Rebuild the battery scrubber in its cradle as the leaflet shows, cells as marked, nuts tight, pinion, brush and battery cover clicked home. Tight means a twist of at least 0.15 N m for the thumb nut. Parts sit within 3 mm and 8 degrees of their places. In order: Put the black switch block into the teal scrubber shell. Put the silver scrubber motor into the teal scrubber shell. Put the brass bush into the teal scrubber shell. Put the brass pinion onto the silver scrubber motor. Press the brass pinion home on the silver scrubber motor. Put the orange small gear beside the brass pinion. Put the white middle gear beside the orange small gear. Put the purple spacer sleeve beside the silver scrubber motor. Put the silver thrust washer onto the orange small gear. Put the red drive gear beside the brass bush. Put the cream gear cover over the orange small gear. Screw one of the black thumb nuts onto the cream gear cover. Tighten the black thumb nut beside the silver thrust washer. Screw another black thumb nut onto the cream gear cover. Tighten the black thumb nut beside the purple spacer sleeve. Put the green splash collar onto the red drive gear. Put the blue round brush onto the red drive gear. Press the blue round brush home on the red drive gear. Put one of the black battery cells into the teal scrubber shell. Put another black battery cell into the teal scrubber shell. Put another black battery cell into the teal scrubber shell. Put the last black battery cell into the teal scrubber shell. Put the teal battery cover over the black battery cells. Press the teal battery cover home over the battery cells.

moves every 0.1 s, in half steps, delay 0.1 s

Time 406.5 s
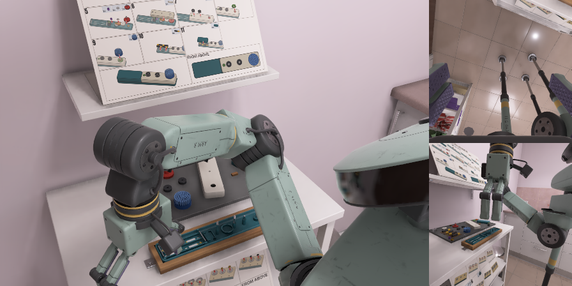C533 R475633354500600500569500573120e523612419

hold
B503497500
B510489500
B519479500
B527471500
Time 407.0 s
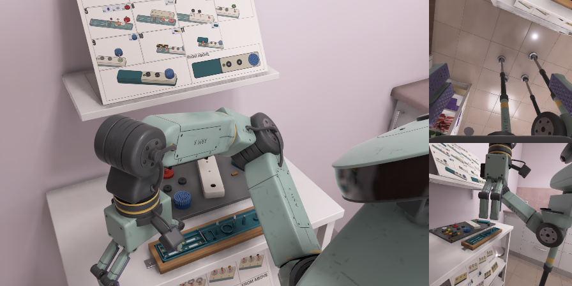C533 R475633357500600500568500573120e523612421

B531468500
B530469500
B523476500
B515484500
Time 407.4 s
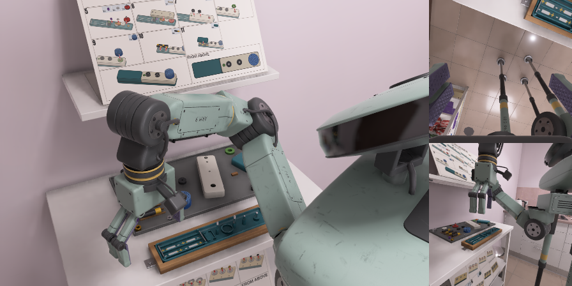C533 R475633376500600500569500573120e523612438

hold
hold
hold
hold
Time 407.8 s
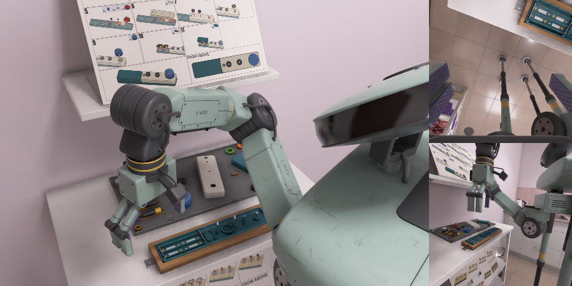C533 R475633379500600500568500573120e523613444

hold
hold
hold
R500502500
R500514500e500514500
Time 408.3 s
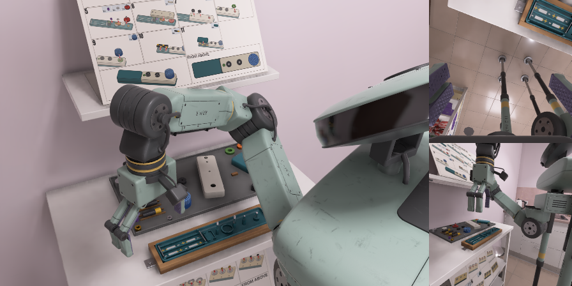C533 R475633379500600500569500573120e523612444

R500530500e500530500
R500546500e500544500
R500554500e500550503
R500554500e500550503
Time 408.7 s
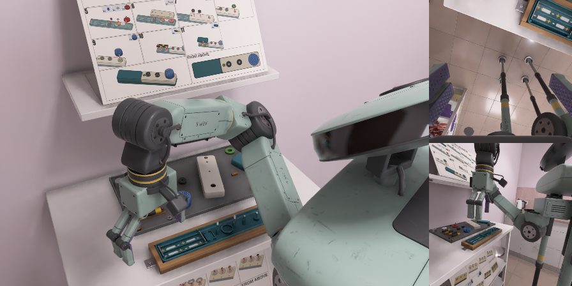C533 R475640379500600500568500573120e523618444

R500544500e500544500
R500542500e500544500
R500538500e498542499
R500526500e500534497
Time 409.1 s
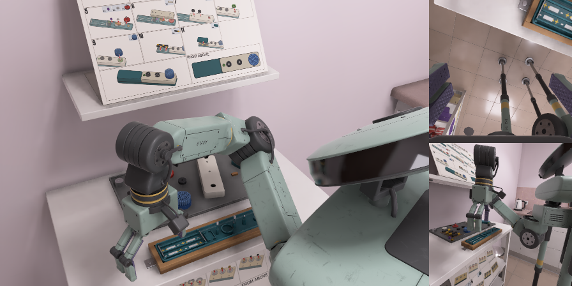C533 R475650379500600500569500573120e523628444

R500510500
hold
hold
hold
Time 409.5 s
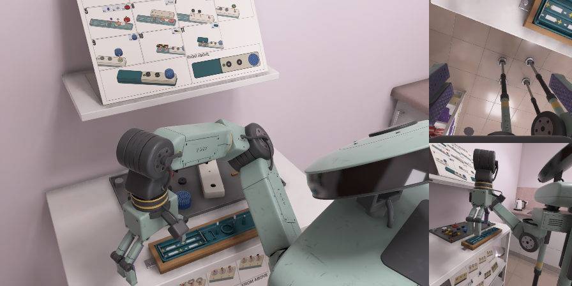C533 R475652379500600500568500573120e523632444

hold
R515504532500510503460
R530506566502522504460e584508525
R544508596502530507460e630508528
R550510607503534508460e653504516
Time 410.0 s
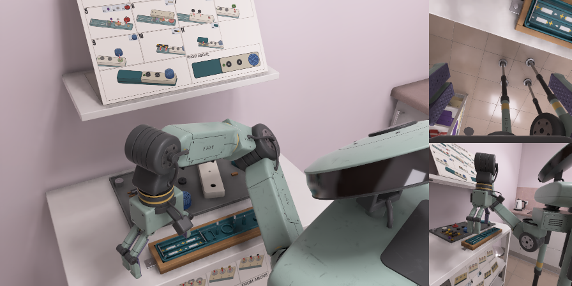C533 R478653385498600500574501568117e531633447

R554514618502536510460e658514504
R557514624505536510460e661510486
R557514626505538510460e658508470
R557514624506538511460e636514465
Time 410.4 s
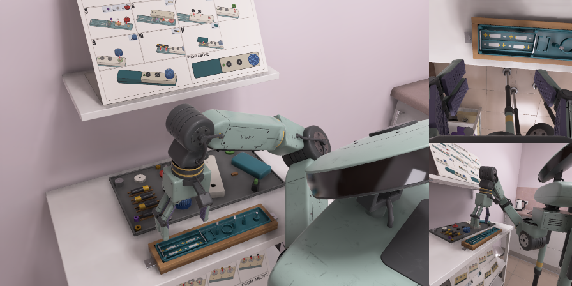C533 R488656409492600503588506547084e563636448

R555514622508536512460e622516457
R557516624507536514464e606520454
R559514628507538514500e601516447
R557514626507538517500e585524454
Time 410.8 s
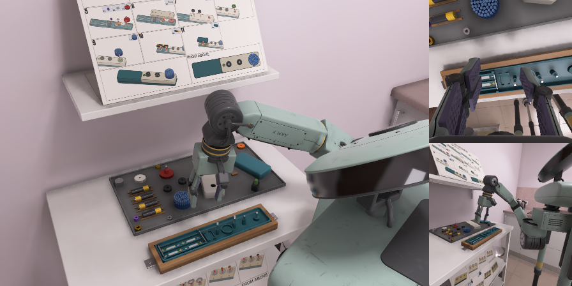C533 R500659435485598510596513523047e589639440

R557514624506536518500e566538467
R557516626504536520500e554550478
R554514621501534520500
R551512616500534521500
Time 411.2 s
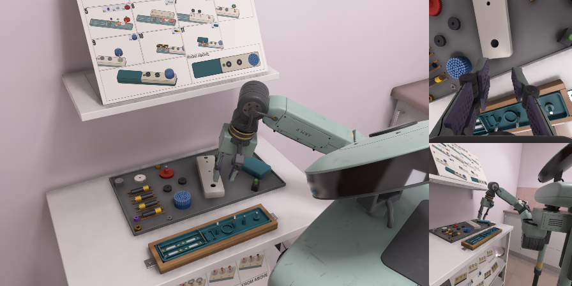C533 R512662461476595517597525498030e604646433

R545512600500530518500
R537510582500526516500
R519506548499516510500
hold
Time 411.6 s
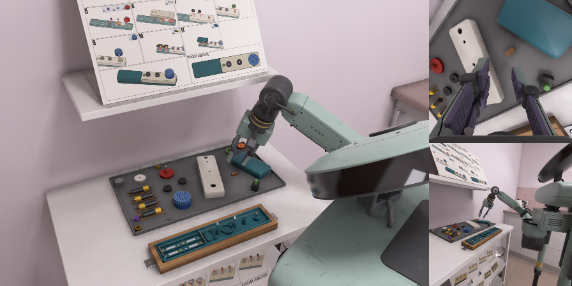C533 R522664482468592522590537477030e609655431

hold
hold
hold
hold
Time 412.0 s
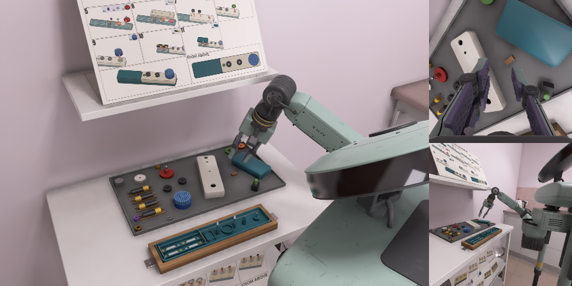C533 R523664484467591523589539475030e610655431

hold
R498500499
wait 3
R507504492487526502504
R516508482473556503500
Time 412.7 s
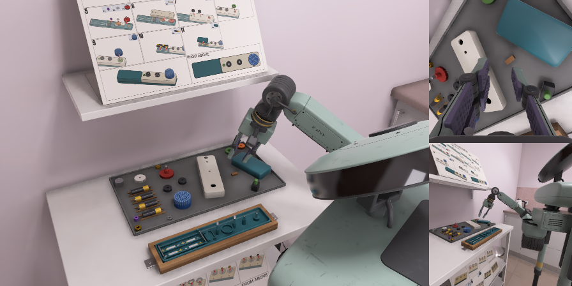C533 R522664484467591523589539475030e609655431

R522510474466580502500
R526512470463592503500
R528512468463600500500e506444468
R530514468464604498500
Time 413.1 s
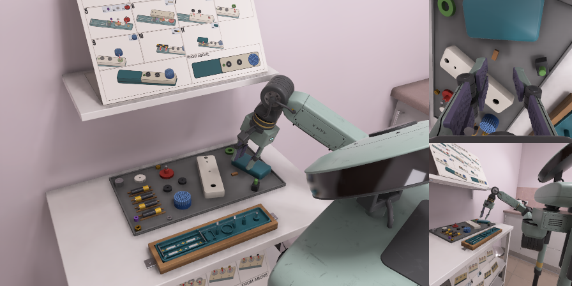C533 R526666479475595518562530428034e611649427

R529512467469604497500
R529514467471604496500e501472480
R524510473477590496500e501482487
R520510480483576496500e501492493
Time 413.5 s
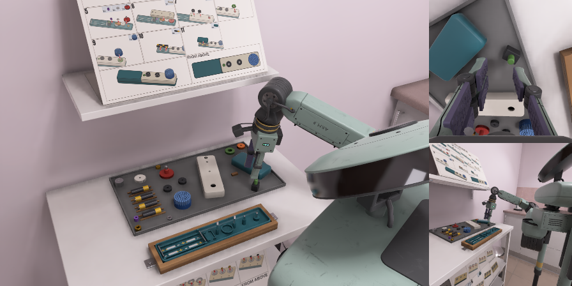C533 R532669472488599509495508400034e612639421

R512504486490548496500e500496497
R504502495e500504503
hold
hold
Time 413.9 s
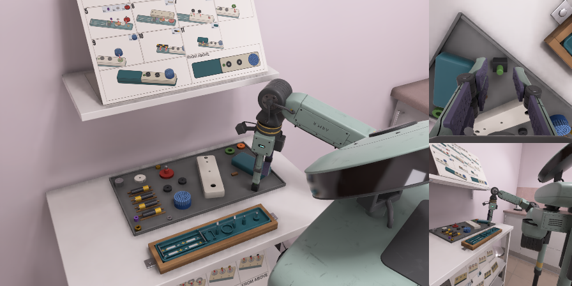C533 R535670470492600505460501408034e612638420

hold
hold
hold
R502500501
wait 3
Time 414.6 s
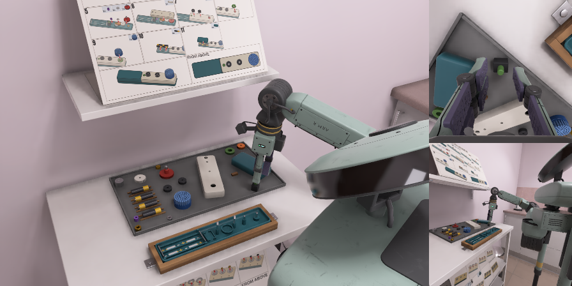C533 R535670470492600505461501408034e612638420

R500522500497502495500
R498542499494504489500
R497544500492502488500
R500530500495500490500
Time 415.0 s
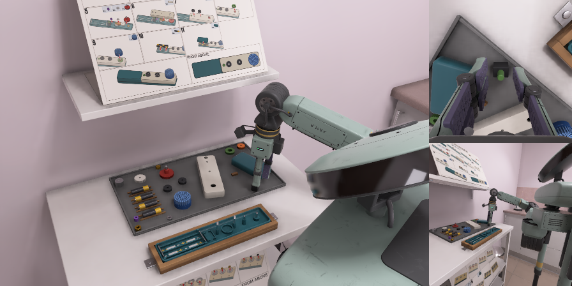C533 R535675470496600502460500408034e611638421

R500516500
hold
hold
hold
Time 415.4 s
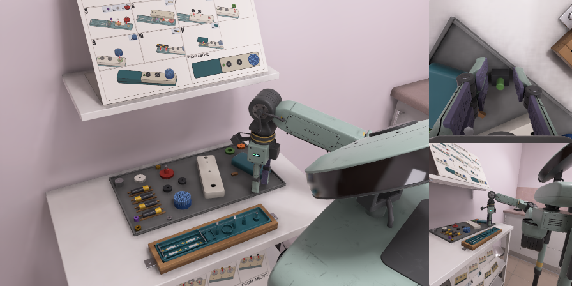C533 R535679470500600500460500408034e610638423

R500500500500500500485
hold
hold
hold
hold
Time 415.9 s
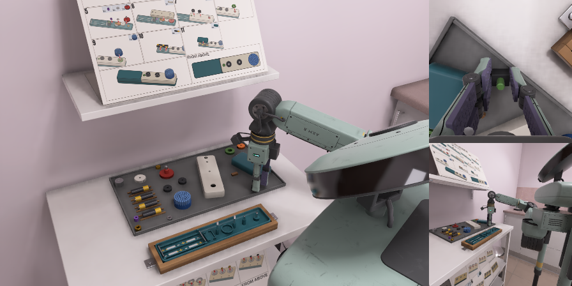C533 R535679470500600500460500408023e610638423

hold
R500500500500500500494
hold
R500494500502500501500
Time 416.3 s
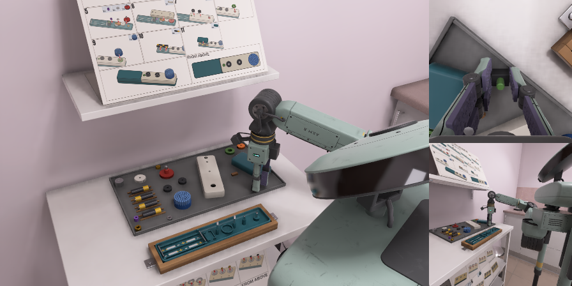C533 R535679470500600500460500408023e610638423

R501482498502500504500
R490470484503492505500
R469464457503476503500
R448460429501462498500e483496517
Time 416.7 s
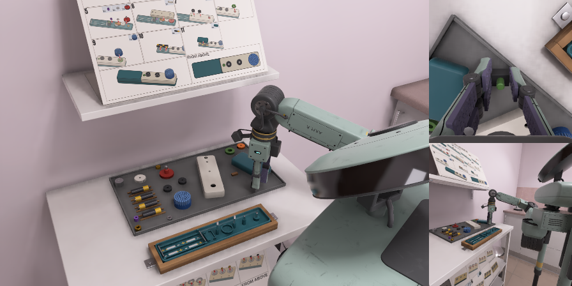C533 R534674468497600502463501407023e610638422

R433458410500452497500
R428460400497448497500e459498541
R423462393496444499500e447498549
R423470393496442499500e434498554
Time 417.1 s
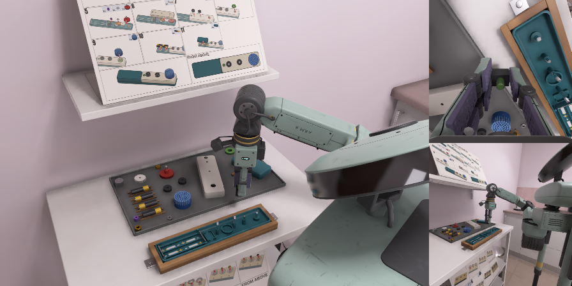C533 R520666449499600502497502400023e605636427

R423478393497442497500e427488551
R432492404497448497500
R442510418498454499500
R461526445497468500500
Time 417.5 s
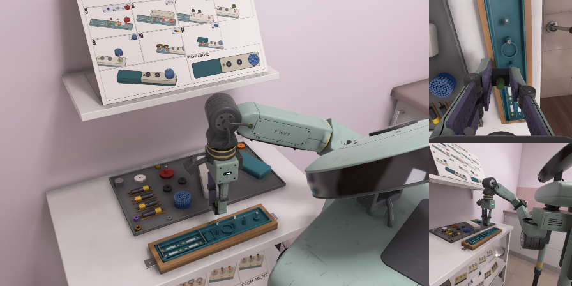C533 R506662428500600501536501407023e591634436

R481536476499484502500
R494538495
R500532500
R500518500
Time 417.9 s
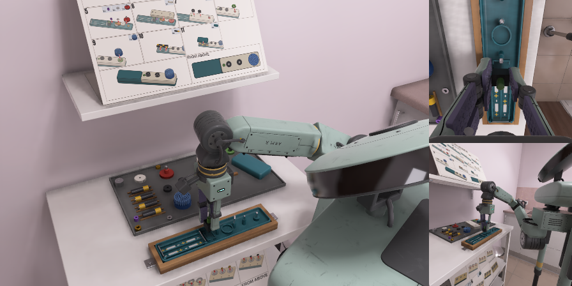C533 R502670423500600500546500411023e586636440

R500508500
hold
hold
hold
R503510500498498499500
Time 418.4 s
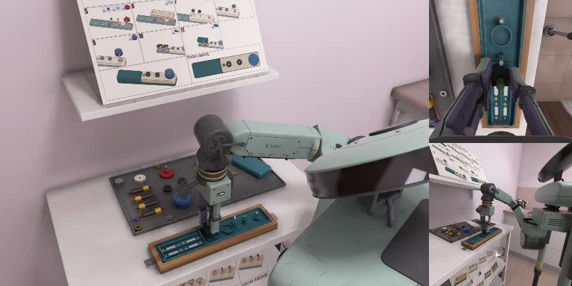C533 R502671423500600500545500411023e586637441

R503518500498496499500
R503518500500496500500
R500512500
R502508501
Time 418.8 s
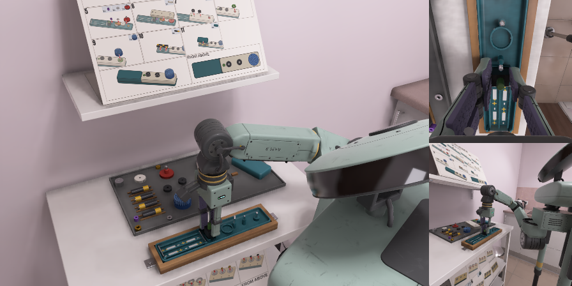C533 R502674423500600500547500412023e587639441

hold
R500504503
R499504502
R497504500
R498504499
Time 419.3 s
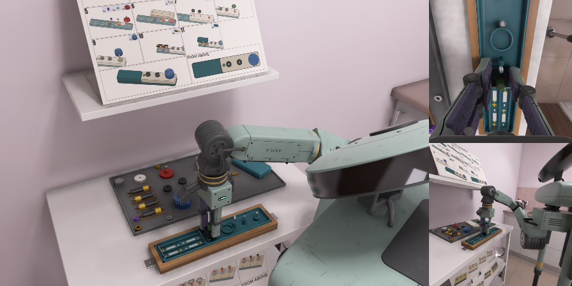C533 R502675423500600500547500412023e587640441

R500504497
R501506498
hold
R500506500
R500508500
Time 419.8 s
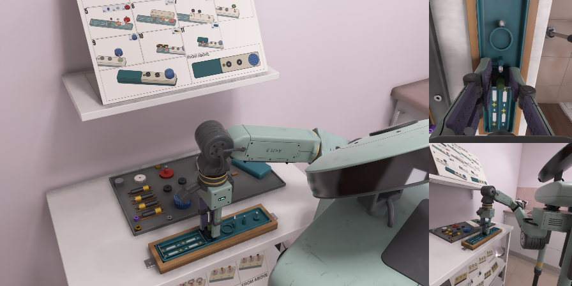C533 R502675423500600500547500412023e587639441

R500510500
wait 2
R500500500
R500490500
R500478500
R500472500
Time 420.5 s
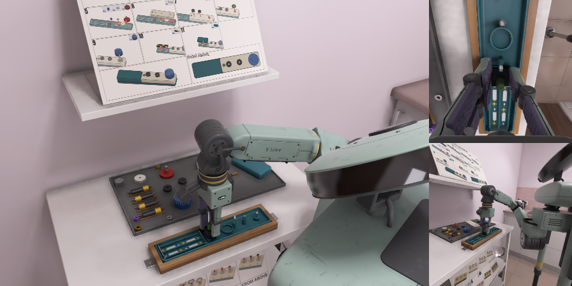C533 R502673423500600500547500412023e587639441

R500482500
hold
R500502500
R500506500
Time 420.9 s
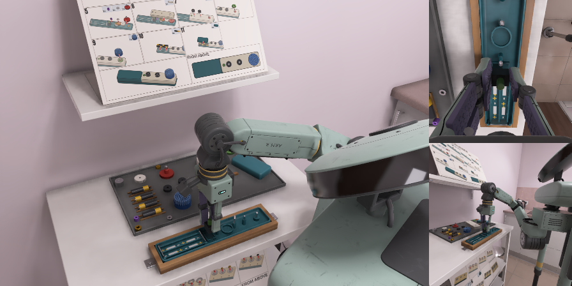C533 R502670423500600500547500412023e586638441

R500506500
hold
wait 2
R500510500501508498500
R500518500501514498500
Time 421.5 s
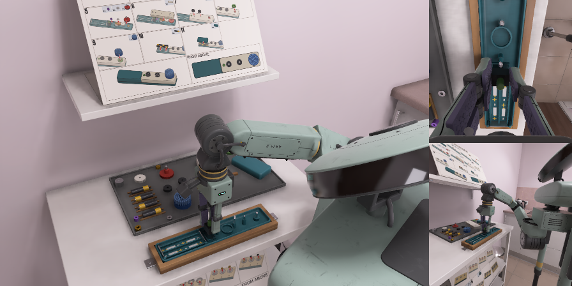C533 R502671423500600500547500412023e586638441

R500520500500512500500
R500516500
hold
R502504501
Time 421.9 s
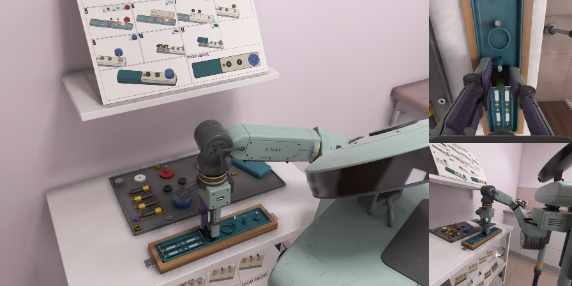C533 R502675423500600500541500409023e587638441

hold
R500504503
R499504502
R497504500
hold
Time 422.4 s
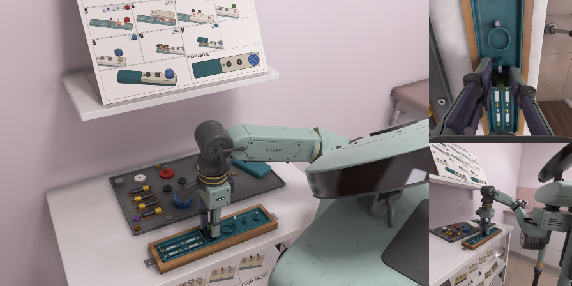C533 R502675423500600500541500409023e587638441

R498504499
R500504497
R501504496
R504504498
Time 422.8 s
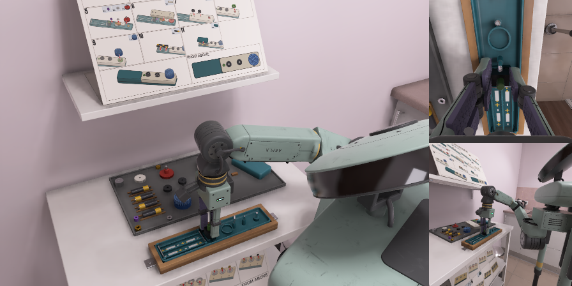C533 R502675422500600501541501409023e587638441

hold
R503500503
hold
hold
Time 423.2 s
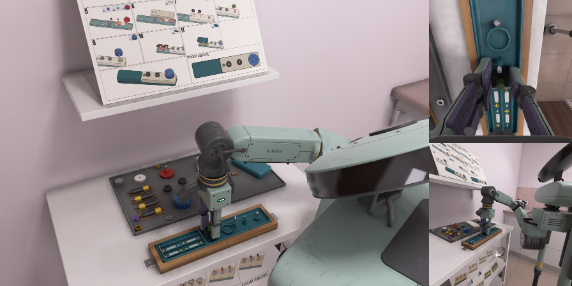C533 R503675422500600500541500409023e588638440

R499500502
hold
R499502502
R500504500
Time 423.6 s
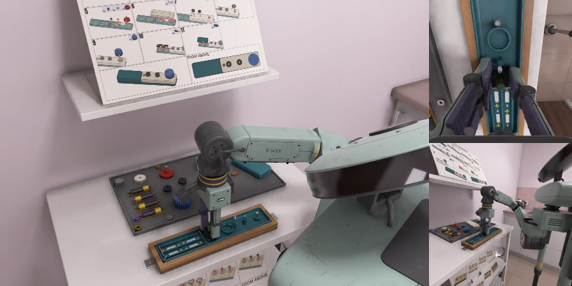C533 R502675423500600500541500409023e588638441

R500506500
hold
hold
hold
R500500500500500500510
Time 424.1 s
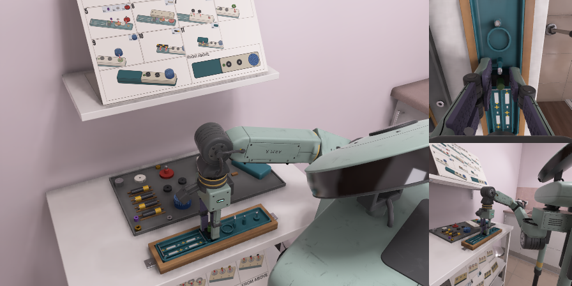C533 R502676423500600500541500409023e588639441

hold
hold
hold
hold
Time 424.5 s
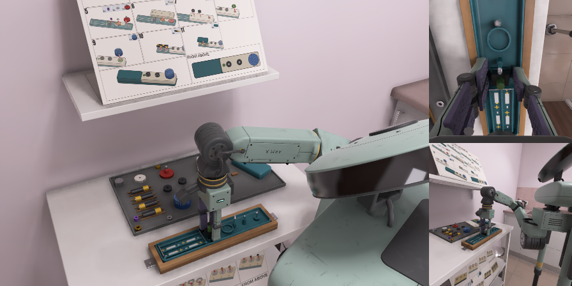C533 R502676423500600500541500409033e588639441

hold
R500494500
R500484500
R500468500
R500452500
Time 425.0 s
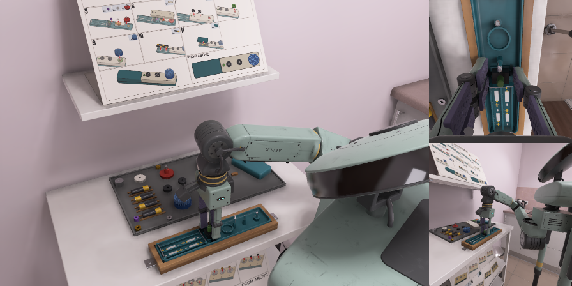C533 R502674423500600500541500409033e587638441

R486450509502500504500e491476492
R465464528505498512500
R440484548507498522500
R422498562509498529500
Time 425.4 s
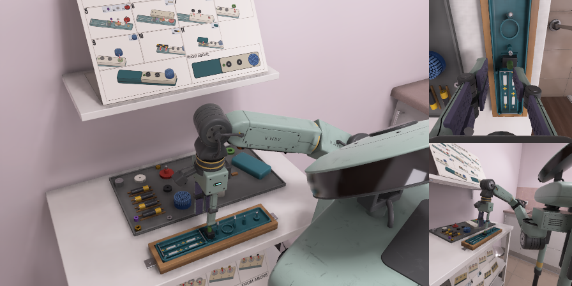C533 R498665426494600502542504409033e585635440

R410508573511498533500
R403514578512498535500
R397516582514498539500
R395518584516498540500
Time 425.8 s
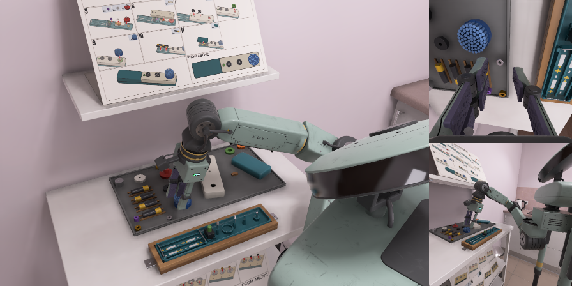C533 R479667441472596509540520411033e580641445

R394520585515498537500
R393520584515500532500
R394516583512500523500
R399508579508498512500
